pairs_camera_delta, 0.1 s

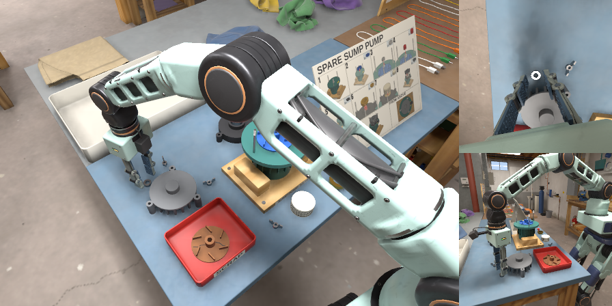R -231 59 852, 2 65 76, 48 -68 56, 37. Base. Camera 724, -3 -65 -76

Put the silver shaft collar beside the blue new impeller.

position x=+1 y=+9 z=+12
